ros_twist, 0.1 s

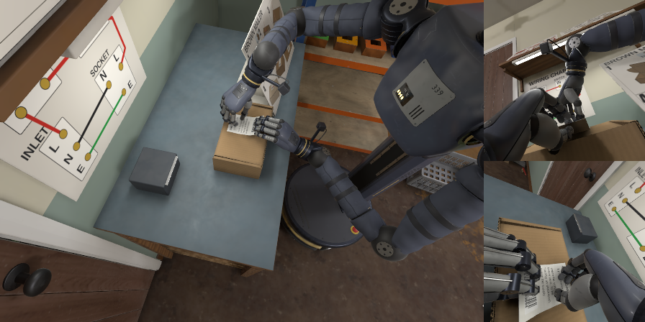R 539 -161 104, -4 -4 -100, 90 43 -5, 15, tips 15 31 124, 21 60 125, 4 61 125, -12 62 122, -28 64 109. L 475 -123 114, 72 -62 -30, -37 1 -93, 13, tips 15 -34 123, 21 -61 126, 4 -62 126, -13 -61 121, -27 -60 110. Base. Camera 669 313 751, -15 -44 -89, -97 22 5

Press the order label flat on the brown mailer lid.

right_twist: {linear: {x: -0.002, y: 0.005, z: -0.003}, angular: {x: 0.00, y: 0.00, z: 0.00}}
right_gripper: {position: 0.014}
right_thumb: {thumb_x: 0.000, thumb_y: 0.000, thumb_z: 0.000}
right_index: {index_x: 0.000, index_y: 0.000, index_z: 0.000}
right_middle: {middle_x: 0.000, middle_y: 0.000, middle_z: 0.000}
right_ring: {ring_x: 0.000, ring_y: 0.000, ring_z: 0.000}
right_little: {little_x: 0.000, little_y: 0.000, little_z: 0.000}
left_twist: {linear: {x: 0.000, y: 0.000, z: 0.000}, angular: {x: 0.00, y: 0.00, z: 0.00}}
left_gripper: {position: 0.019}
left_thumb: {thumb_x: 0.001, thumb_y: 0.010, thumb_z: 0.002}
left_index: {index_x: 0.000, index_y: 0.000, index_z: 0.000}
left_middle: {middle_x: 0.000, middle_y: 0.000, middle_z: 0.000}
left_ring: {ring_x: 0.000, ring_y: 0.000, ring_z: 0.000}
left_little: {little_x: 0.000, little_y: 0.000, little_z: 0.000}
cmd_vel: {linear: {x: 0.000, y: 0.000}, angular: {z: 0.00}}
